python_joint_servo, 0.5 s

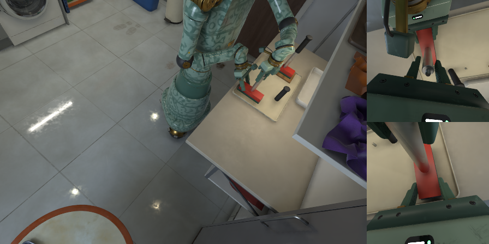R joints 4 11 -52 116 9 -97 76, 358 -40 898, 62 6 -78, 10 -99 0, 50. L joints 62 4 -72 89 105 -130 -75, 402 -36 1001, 0 0 -100, 32 95 0, 36. Torso joints 432. Base. Camera 509 -954 1742, -23 46 -86, 71 68 18
right.servo_j([0.065, 0.198, -0.900, 2.030, 0.158, -1.700, 1.324])
right.gripper.move(0.050)
left.servo_j([1.086, 0.064, -1.258, 1.562, 1.829, -2.268, -1.306])
left.gripper.move(0.036)
torso.move(0.432)
base.move(0.000, 0.000, 0.000)

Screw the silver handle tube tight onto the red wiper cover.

right.servo_j([0.065, 0.199, -0.898, 2.032, 0.161, -1.699, 1.324])
right.gripper.move(0.040)
left.servo_j([1.172, 0.088, -1.355, 1.568, 1.844, -2.139, -0.236])
torso.move(0.430)
